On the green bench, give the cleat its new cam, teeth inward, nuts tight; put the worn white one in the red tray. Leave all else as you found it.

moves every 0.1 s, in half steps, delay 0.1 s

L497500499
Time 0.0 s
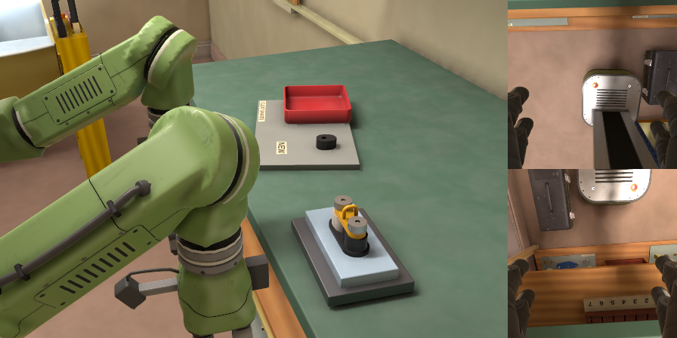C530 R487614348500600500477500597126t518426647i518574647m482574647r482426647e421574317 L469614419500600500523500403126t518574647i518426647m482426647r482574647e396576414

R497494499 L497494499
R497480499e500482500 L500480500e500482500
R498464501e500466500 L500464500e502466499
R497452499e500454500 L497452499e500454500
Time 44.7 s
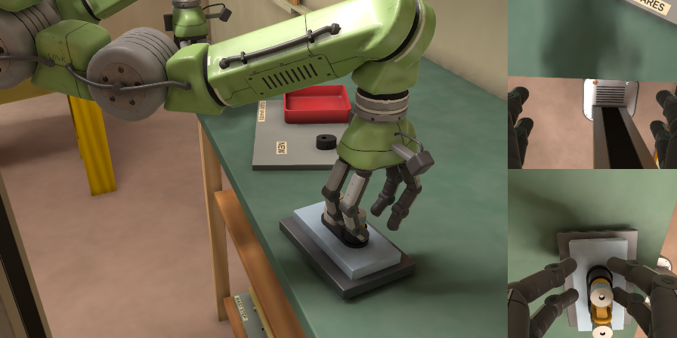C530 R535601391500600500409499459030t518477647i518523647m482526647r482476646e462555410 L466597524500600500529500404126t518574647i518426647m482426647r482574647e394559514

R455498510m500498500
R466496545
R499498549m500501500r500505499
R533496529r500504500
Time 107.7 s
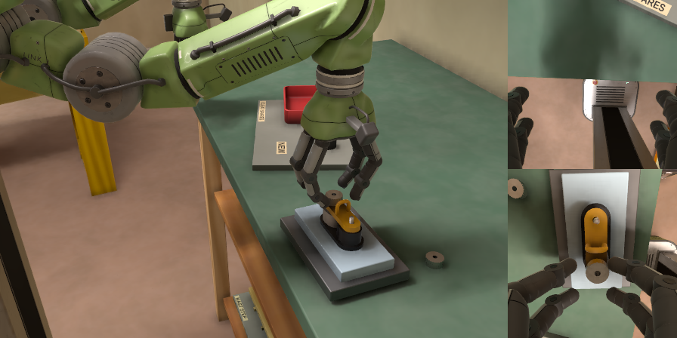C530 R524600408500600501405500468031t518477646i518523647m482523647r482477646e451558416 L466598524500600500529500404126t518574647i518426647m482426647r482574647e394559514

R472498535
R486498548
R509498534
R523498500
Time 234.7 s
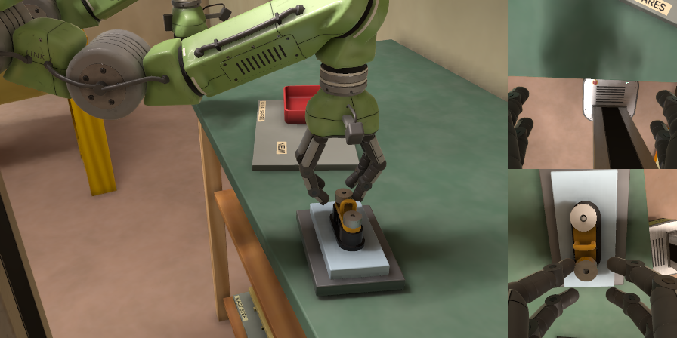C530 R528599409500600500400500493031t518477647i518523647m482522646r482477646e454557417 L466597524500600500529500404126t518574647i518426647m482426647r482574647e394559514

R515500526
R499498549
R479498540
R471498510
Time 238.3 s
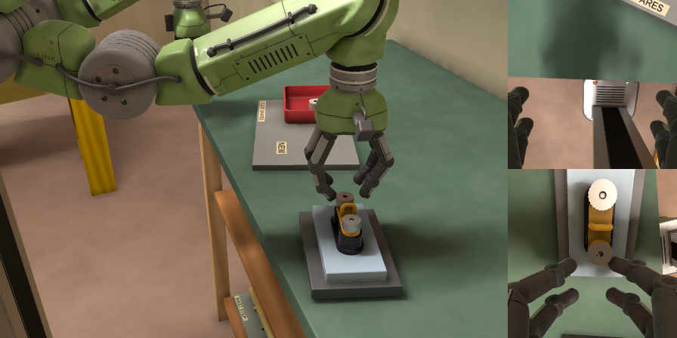C530 R529600415500600500400500493031t518477647i518524647m482522646r482477646e455557418 L466597524500600500529500404126t518574647i518426647m482426647r482574647e394559514

R490498487
R496500481
R499500487
hold
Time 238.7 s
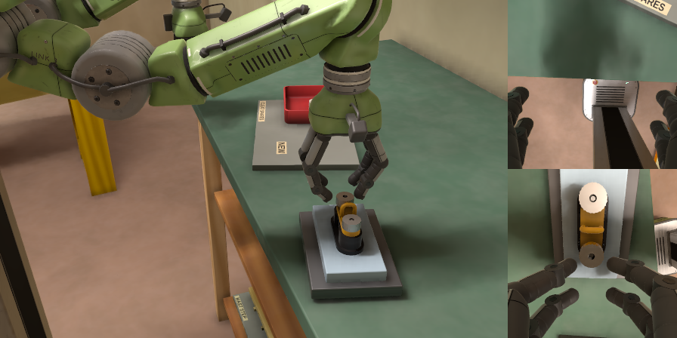C530 R528600412500600500400500493030t518477647i518523646m482522646r482477646e454558417 L466597524500600500529500404126t518574647i518426647m482426647r482574647e394559514

hold
hold
hold
hold
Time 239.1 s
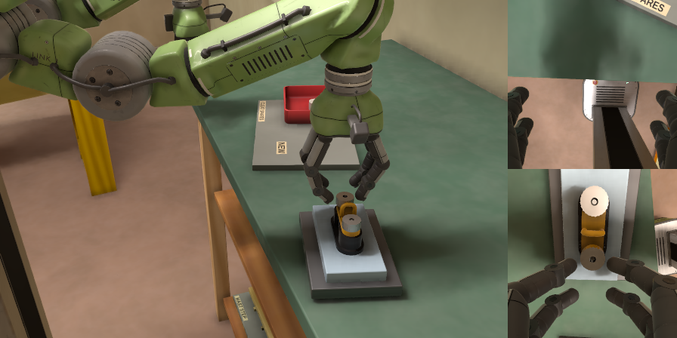C530 R528600413500600500400500493030t518477647i518523646m482522646r482477646e454558417 L466597524500600500529500404126t518574647i518426647m482426647r482574647e394559514

R500498477502506499500
R506498462501512497500
R507498496
R503498537500504500500
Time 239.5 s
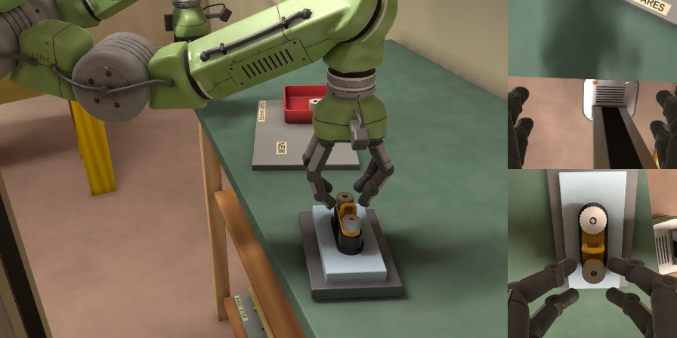C530 R530600410501600501400501499030t518477647i518523647m482522646r482477646e455558416 L466597523500600500529500404126t518574647i518426647m482426647r482574647e394559514

R489498537
R477498511
R479498475
R492498451
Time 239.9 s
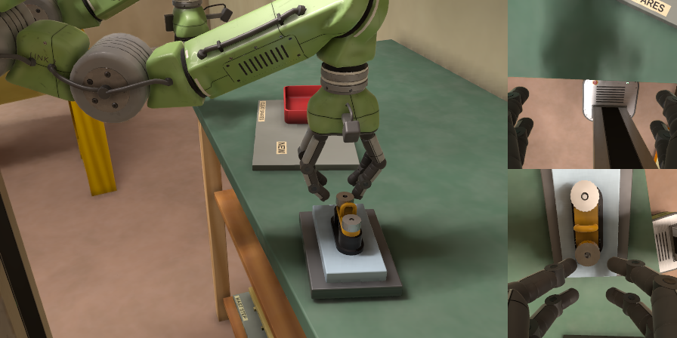C530 R527600412501600501400501500032t518476647i518523646m482522646r482477646e452558417 L466598524500600500529500404126t518574647i518426647m482426647r482574647e394559514

R511500459
R522500487
R517498525
R502498550
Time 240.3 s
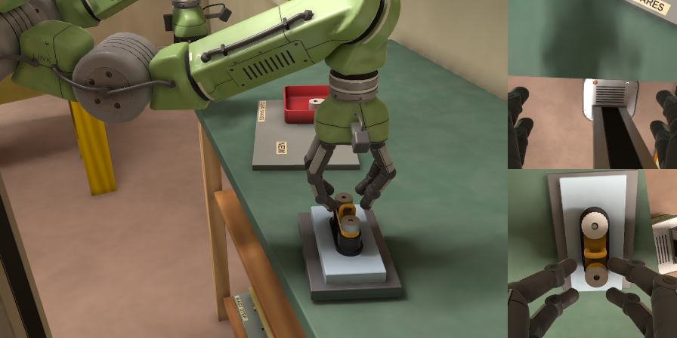C530 R530600409500600501400500500032t518477647i518525647m482522646r482477646e456558416 L466597523500600500529500404126t518574647i518426647m482426647r482574647e394560514

R485498541
R473498513
R479498475
R494498450
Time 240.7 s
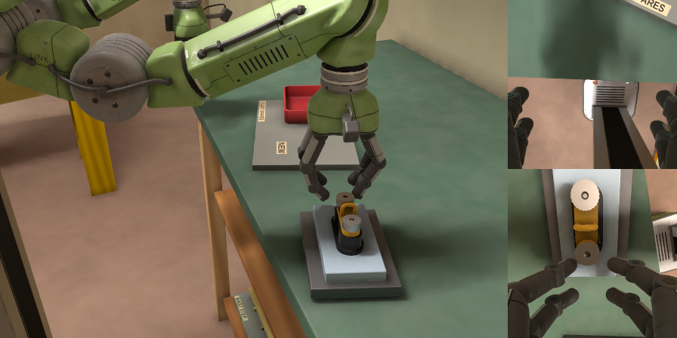C530 R527600412501600501400501500031t518476647i518523646m482522646r482477646e452558417 L466597524500600500529500404126t518574647i518426647m482426647r482574647e394559514

R511500459
R521500488
R517498525
R502498550
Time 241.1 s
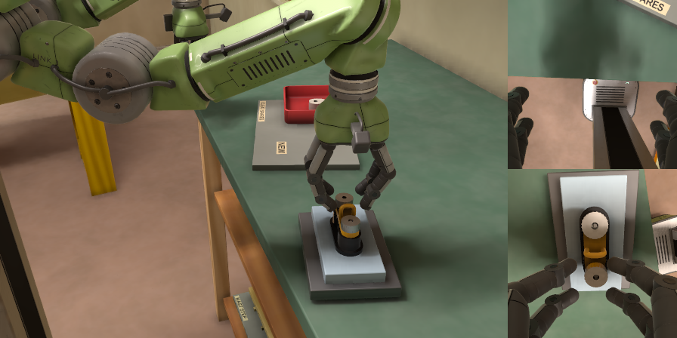C530 R530600409500600501400500500032t518477647i518524647m482522646r482477646e456558416 L466597523500600500529500404126t518574647i518426647m482426647r482574647e394560514

R485498541
R473498513
R479498475
R494498450
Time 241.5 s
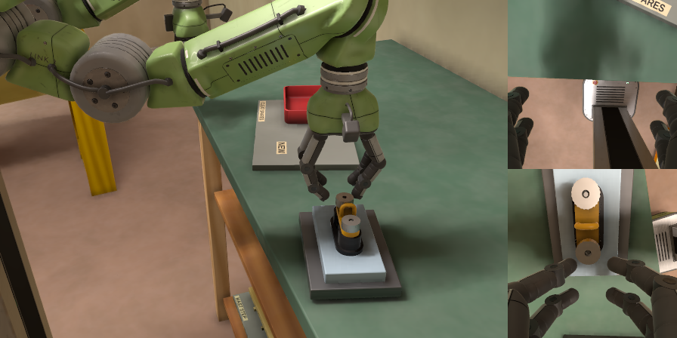C530 R526600412501600501400501500031t518476647i518523646m482522646r482477646e452558417 L466597524500600500529500404126t518574647i518426647m482426647r482574647e394559514

R512500461
R522500487
R517498525
R502498550
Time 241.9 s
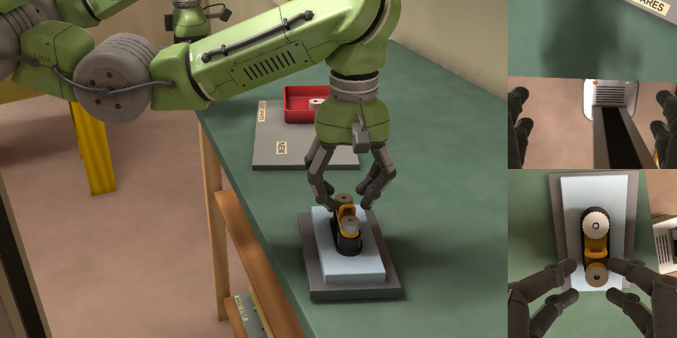C530 R530600410500600501400500500032t518477647i518525647m482522646r482477646e456558416 L466597523500600500529500404126t518574647i518426647m482426647r482574647e394560514

R483498542
R473498513
R479498475
R493498448
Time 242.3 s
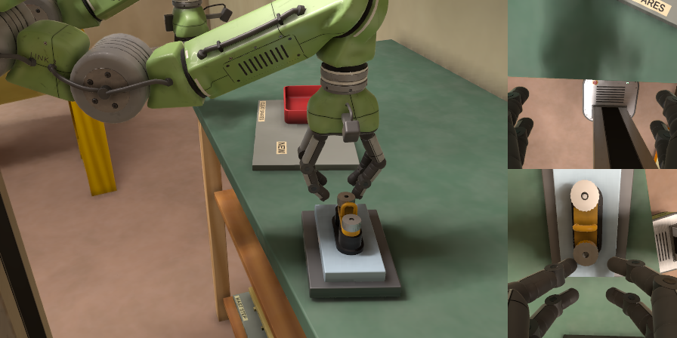C530 R527600412501600501400501500032t518475647i518523646m482522646r482477646e452559417 L466597524500600500529500404126t518574647i518426647m482426647r482574647e394559514

R511500459
R522500487
R517500525
R502498550
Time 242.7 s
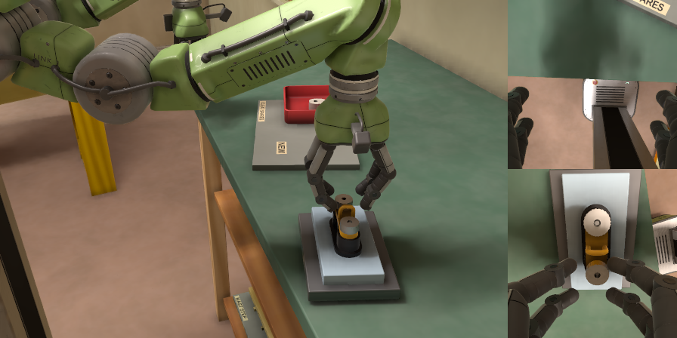C530 R530600410500600501400500500032t518477647i518525647m482522646r482477646e456558416 L466597523500600500529500404126t518574647i518426647m482426647r482574647e394560514

R485496541
R473498513
R479498475
R493498448
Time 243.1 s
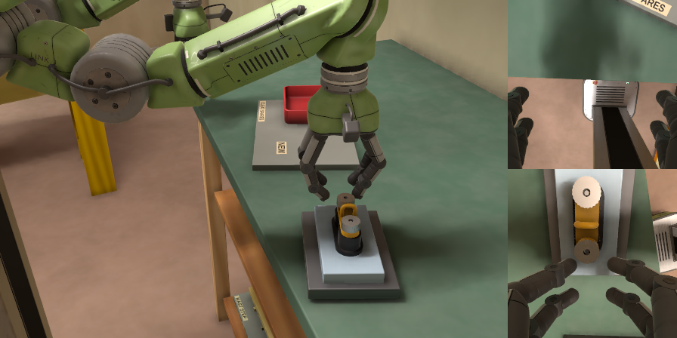C530 R527600410501600501400501500032t518475647i518523646m482522646r482477646e452559417 L466597524500600500529500404126t518574647i518426647m482426647r482574647e394559514

R511500459
R522500487
R517500525
R503498549
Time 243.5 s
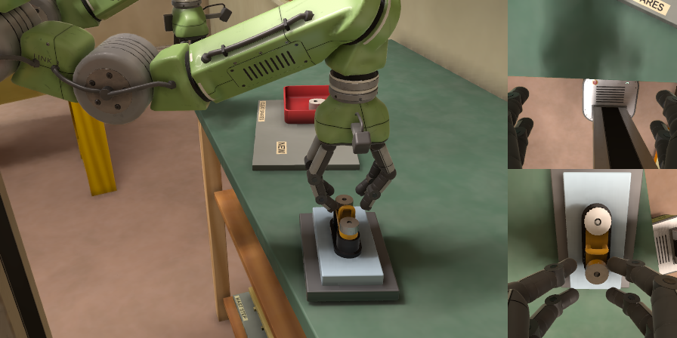C530 R530600408500600501400500500033t518477647i518525647m482522646r482477646e456558416 L466597523500600500529500404126t518574647i518426647m482426647r482574647e394559514

R492496537
R483496507
R486498488
R495498480
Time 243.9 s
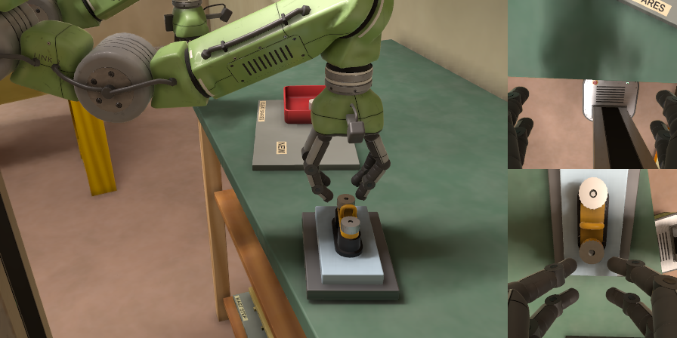C530 R528600412501600501400501500030t518477647i518523646m482522646r482477646e454558417 L466597524500600500529500404126t518574647i518426647m482426647r482574647e394559514

R498500485
hold
hold
hold
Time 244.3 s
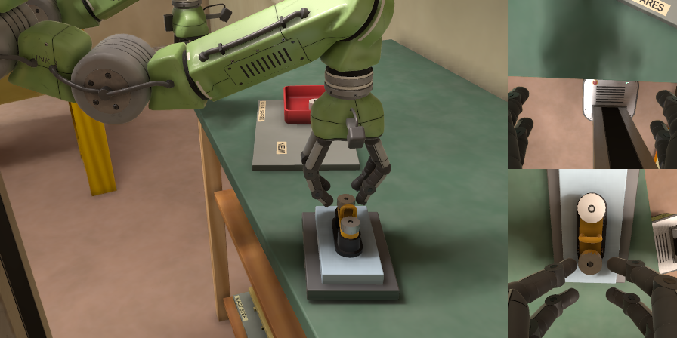C530 R528600410500600501400500500030t518477647i518523646m482522646r482477646e454558417 L466597523500600500529500404126t518574647i518426647m482426647r482574647e394559514

hold
hold
hold
hold
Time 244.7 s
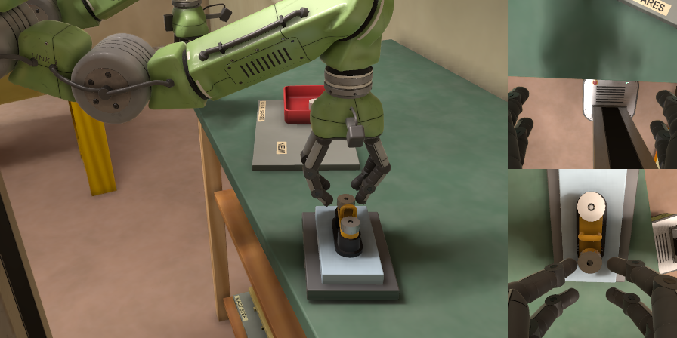C530 R528600410501600501400501500030t518477647i518523646m482522646r482477646e454558417 L466597524500600500529500404126t518574647i518426647m482426647r482574647e394559514

hold
R503500482498506501500
R506500471498510501500
R508500502
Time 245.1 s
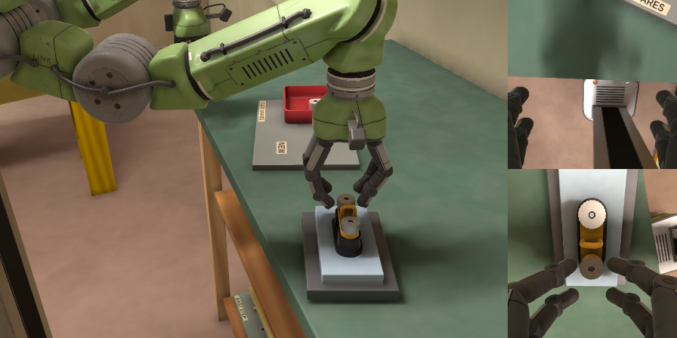C530 R529600407500600500400500504030t518477647i518523646m482522646r482477646e455558416 L466597524500600500529500404126t518574647i518426647m482426647r482574647e394559514

R506500538500502500500
R492498537
R478496510
R479498475
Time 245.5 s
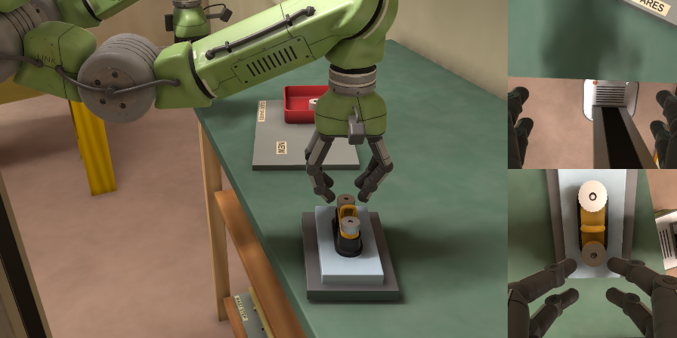C530 R528600412500600500400500504030t518477647i518523646m482522646r482477646e454559417 L466598524500600500529500404126t518574647i518426647m482426647r482574647e394559514

R491498452
R507500461
R520500486
R519500524
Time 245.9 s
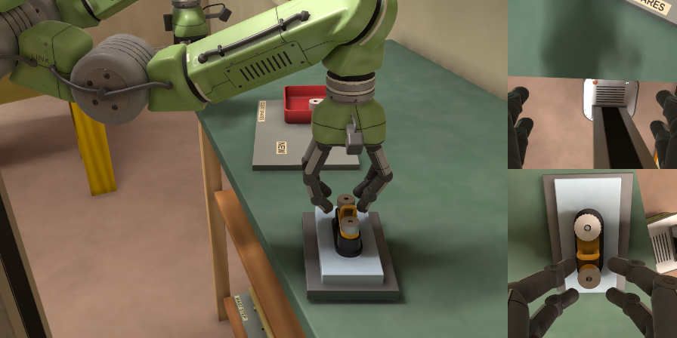C530 R529600406500600500400500504030t518477647i518523646m482522646r482477646e456558415 L466597524500600500529500404126t518574647i518426647m482426647r482574647e394559514

R506498550
R487498540
R475498512499500498500
R477498476
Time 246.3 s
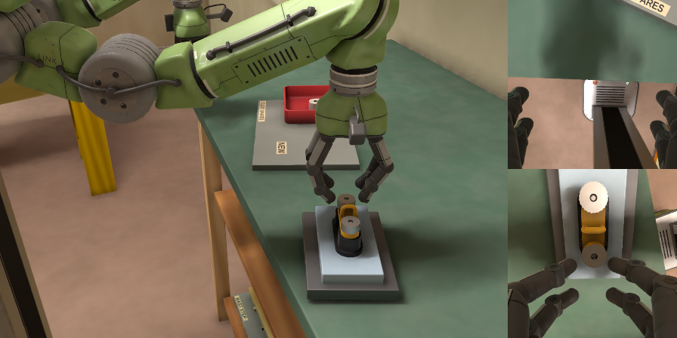C530 R528600412500600500400500504031t518477647i518523647m482522646r482477646e454559417 L466598524500600500529500404126t518574647i518426647m482426647r482574647e394559514

R490498451
R509500460
R521500488
R517498525
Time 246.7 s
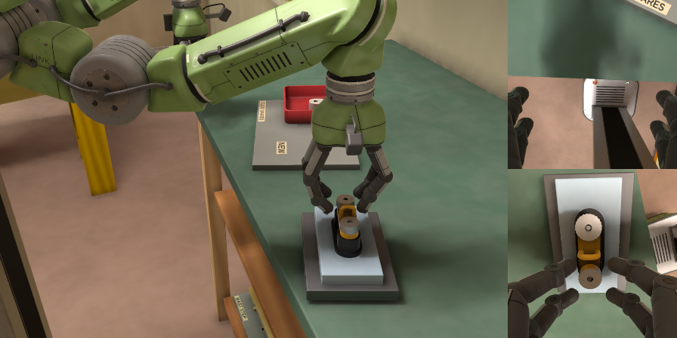C530 R530600406500600500400500505030t518477647i518523646m482522646r482477646e456558415 L466597523500600500529500404126t518574647i518426647m482426647r482574647e394559514

R503498549
R487496540
R476498514
R479498475
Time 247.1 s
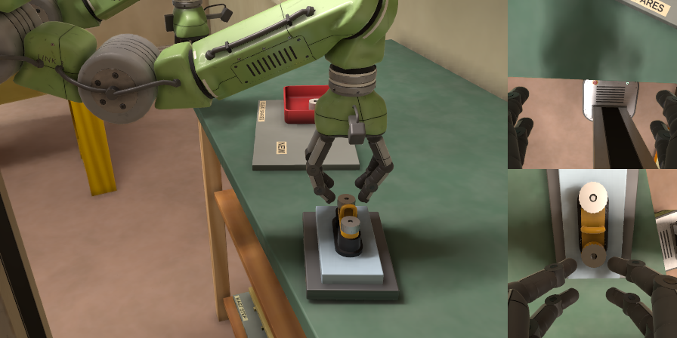C530 R528600412500600500400500504030t518477647i518523646m482522646r482477646e454559417 L466598524500600500529500404126t518574647i518426647m482426647r482574647e394559514

R491498449
R509500460
R521500488
R517500525
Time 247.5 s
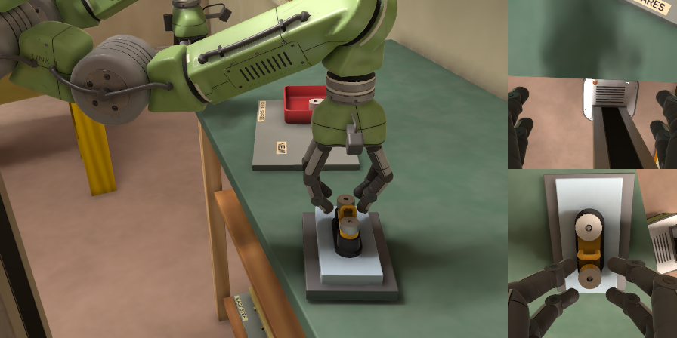C530 R530600406500600500400500505030t518477647i518523646m482522646r482477646e456558415 L466597523500600500529500404126t518574647i518426647m482426647r482574647e394559514

R503500549
R487496540
R475496512
R479498475
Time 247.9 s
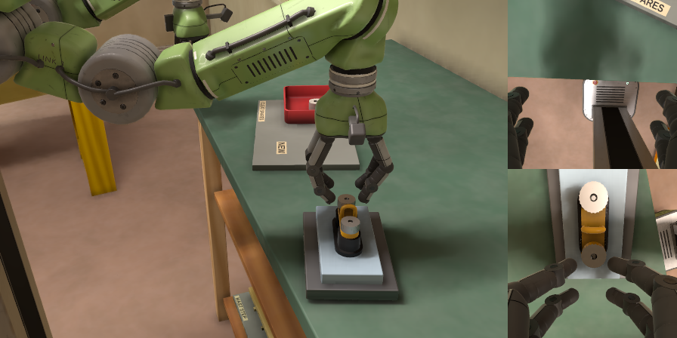C530 R528600412500600499400500505031t518477647i518523646m482522646r482477646e454559417 L466598524500600500529500404126t518574647i518426647m482426647r482574647e394559514

R491498452
R509500460
R520500486
R517500525
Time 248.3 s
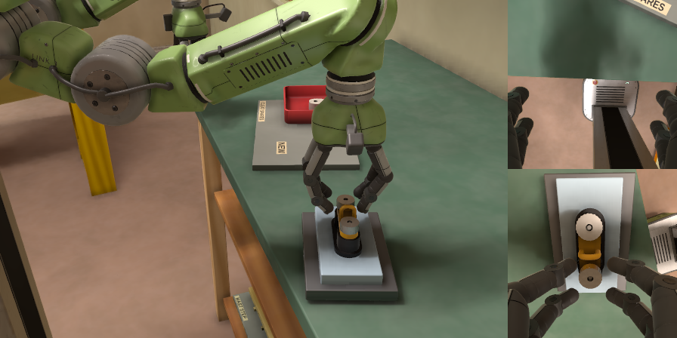C530 R530600405500600500400500505030t518477647i518523646m482522646r482477646e456558415 L466597523500600500529500404126t518574647i518426647m482426647r482574647e394559514

R504500551
R487496540
R475496512
R479498475
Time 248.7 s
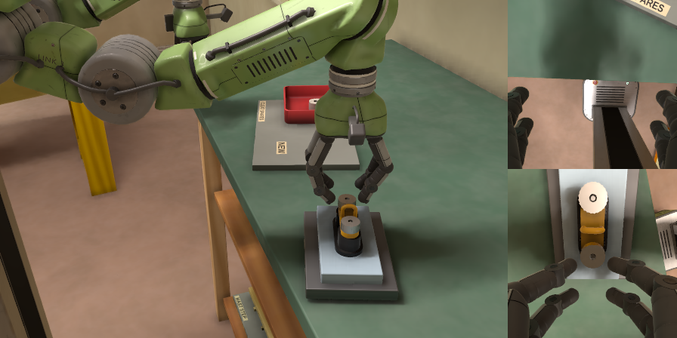C530 R528600412500600499400500504031t518477647i518523646m482522646r482477646e454559417 L466598524500600500529500404126t518574647i518426647m482426647r482574647e394559514

R490500451
R508500458
R521500488
R517498525
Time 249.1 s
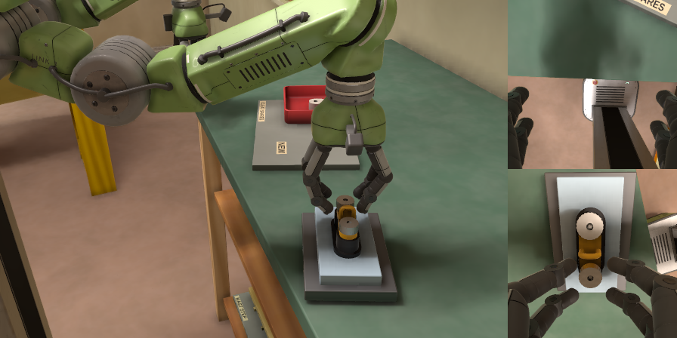C530 R529600405500600500400500505030t518477647i518523646m482522646r482477646e456558415 L466597523500600500529500404126t518574647i518426647m482426647r482574647e394559514

R505498548
R493496536
R485494506
R487494486
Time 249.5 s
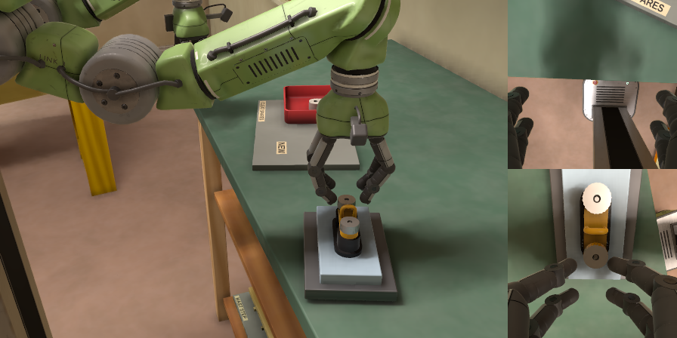C530 R529600412500600499400500505031t518477647i518523647m482522646r482477646e455559417 L466598524500600500529500404126t518574647i518426647m482426647r482574647e394559514

R493498481
R497500488
hold
hold
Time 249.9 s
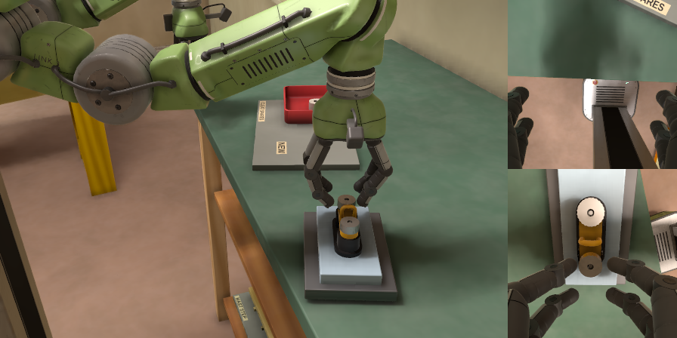C530 R529600409500600500400500504030t518477647i518523646m482522646r482477646e455558416 L466597523500600500529500404126t518574647i518426647m482426647r482574647e394559514

hold
R501500486500506500500
R505502476500508500500
R509502507500506500500
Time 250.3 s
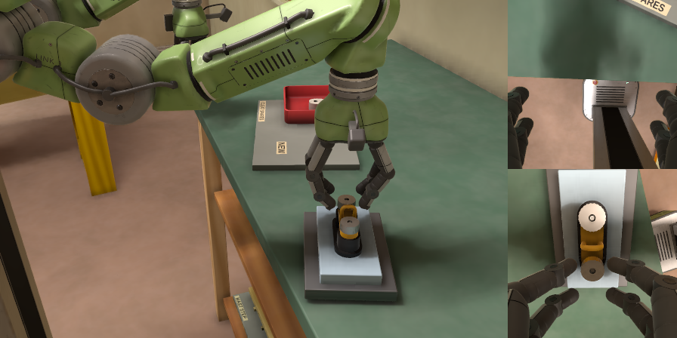C530 R530600406500600500400500508030t518477647i518523646m482522646r482477646e456558416 L466597524500600500529500404126t518574647i518426647m482426647r482574647e394559514

R508500542
R493498536
R478498513
R477498476
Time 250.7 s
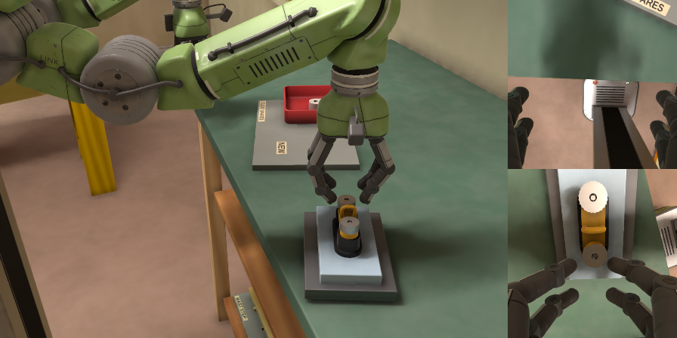C530 R529600412500600500400500509030t518477647i518523646m482522646r482477646e455559417 L466598524500600500529500404126t518574647i518426647m482426647r482574647e394559514

R488498452
R507498461
R521500488
R519500524
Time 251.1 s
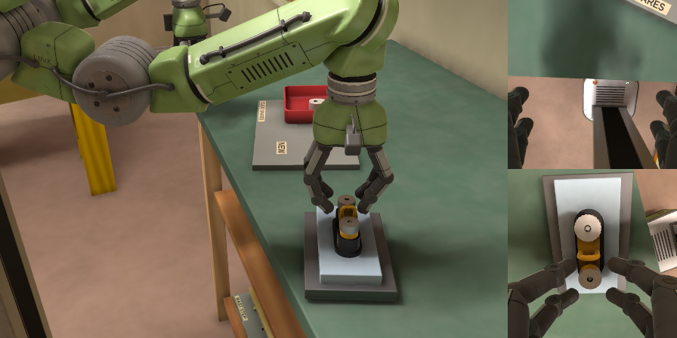C530 R530600405500600500400500509030t518477647i518523646m482522646r482477646e456558415 L466597523500600500529500404126t518574647i518426647m482426647r482574647e394559514

R508498549
R487498540
R474498515
R477498476
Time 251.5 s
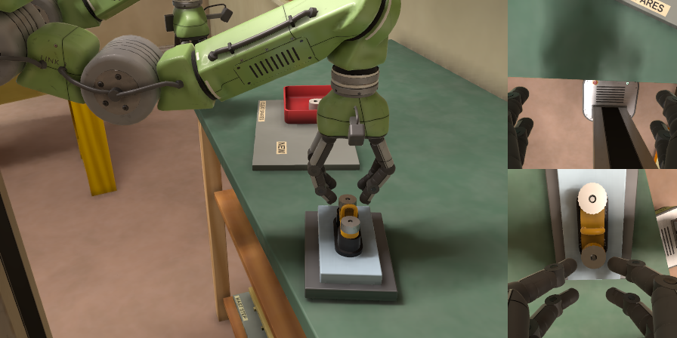C530 R529601412500600499400500509031t518477647i518523647m482522646r482477646e455559417 L466598524500600500529500404126t518574647i518426647m482426647r482574647e394559514

R488498452
R506500459
R520500486
R520500523
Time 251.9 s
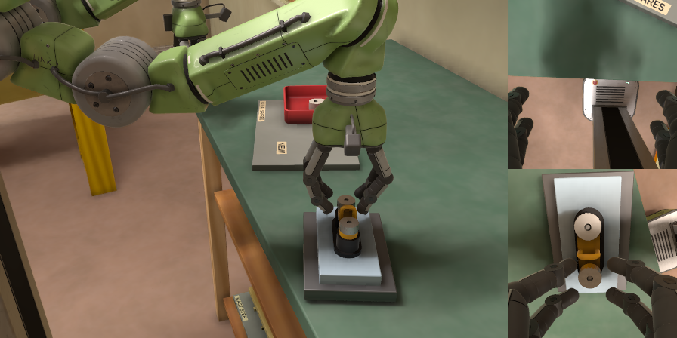C530 R530601405500600500400500509030t518477647i518523646m482522646r482477646e456559415 L466597523500600500529500404126t518574647i518426647m482426647r482574647e394559514

R508498549
R488496542
R474496515
R477498476
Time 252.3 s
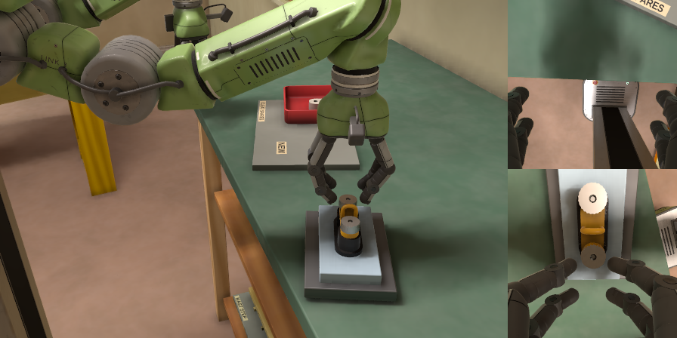C530 R529600412500600499400500509031t518477647i518523646m482522646r482477646e455559417 L466598524500600500529500404126t518574647i518426647m482426647r482574647e394559514

R490498451
R506500459
R520500486
R519500524
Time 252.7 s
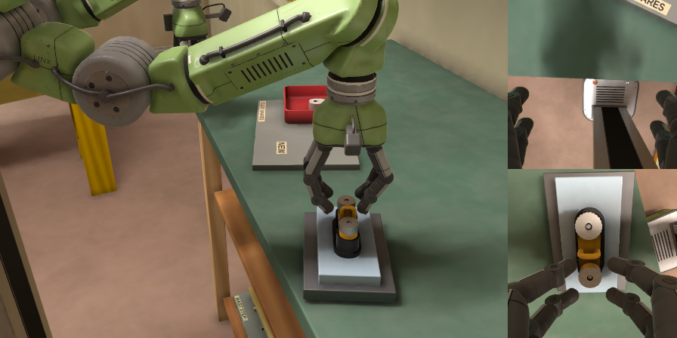C530 R530600405500600500400500509030t518477647i518523646m482522646r482477646e456559415 L466597523500600500529500404126t518574647i518426647m482426647r482574647e394559514

R508498549
R488498542
R474498515
R477498476
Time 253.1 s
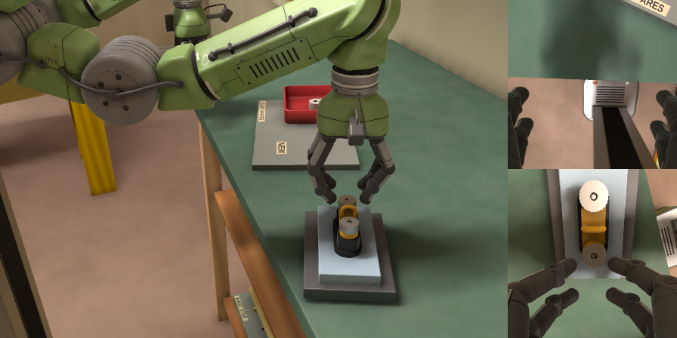C530 R529601412500600499400500509031t518477647i518523647m482522646r482477646e455559417 L466598524500600500529500404126t518574647i518426647m482426647r482574647e394559514

R490498451
R508500458
R520500486
R519498524
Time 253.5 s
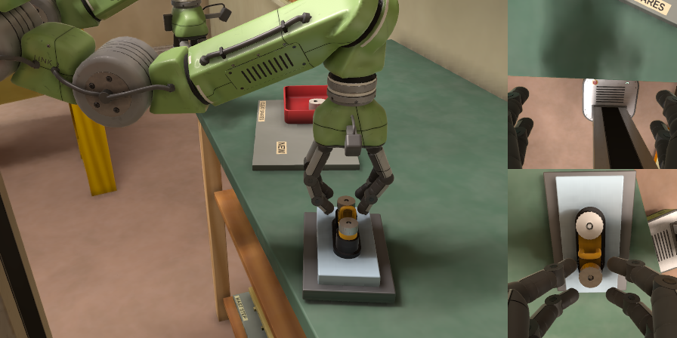C530 R530601405500600500400500509030t518477647i518523646m482522646r482477646e456559415 L466597523500600500529500404126t518574647i518426647m482426647r482574647e394559514

R506498550
R488498542
R474496515
R477498476
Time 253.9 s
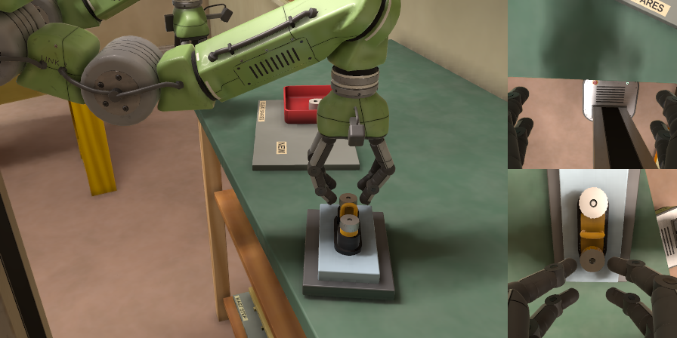C530 R529600412500600499400500509031t518477647i518523646m482522646r482477646e455559417 L466598524500600500529500404126t518574647i518426647m482426647r482574647e394559514

R488500452
R505500458
R521500485
R520500523
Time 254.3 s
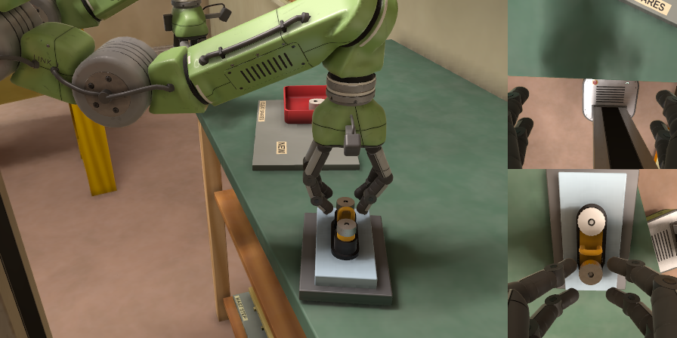C530 R530601405500600500400500509030t518477647i518523646m482522646r482477646e456559415 L466597523500600500529500404126t518574647i518426647m482426647r482574647e394559514

R509498548
R494496538
R484494509
R486496488
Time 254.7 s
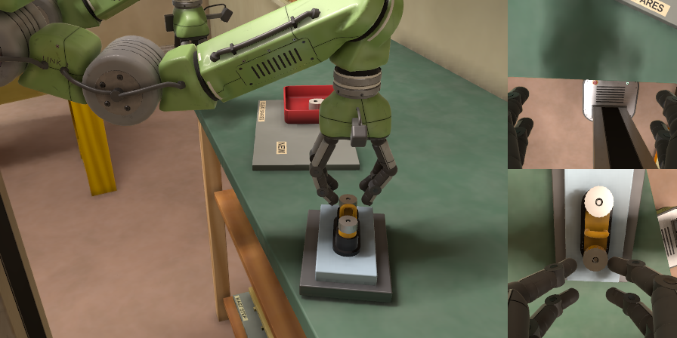C530 R530600411500600499400500509030t518477647i518523646m482522646r482477646e456559417 L466598524500600500529500404126t518574647i518426647m482426647r482574647e394559514

R492500482
R496500486
hold
hold
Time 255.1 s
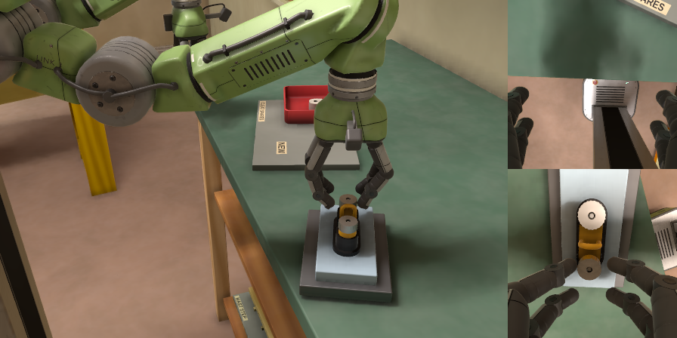C530 R529600409500600500400500509030t518477647i518523646m482522646r482477646e456559416 L466597523500600500529500404126t518574647i518426647m482426647r482574647e394559514

hold
hold
hold
R497496502502480499500
